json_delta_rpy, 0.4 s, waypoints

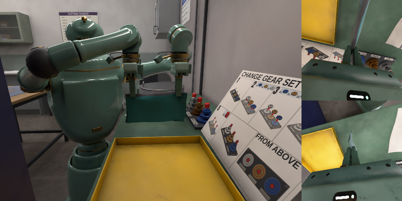R 453 71 181, 1 0 -100, -83 56 0, 2. L 553 223 180, 0 0 -100, -84 55 0, 8. Base. Camera 1012 -237 322, -79 56 -26, 58 81 -1

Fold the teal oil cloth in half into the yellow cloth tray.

{"right": {"position": {"x": 0.5, "y": 0.6, "z": -0.3}, "grip": 0.03}, "left": {"position": {"x": 0.3, "y": 1.0, "z": -0.1}, "grip": 0.04}, "base": {"forward": 19.9, "left": -12.8, "turn_left": 0.0}}
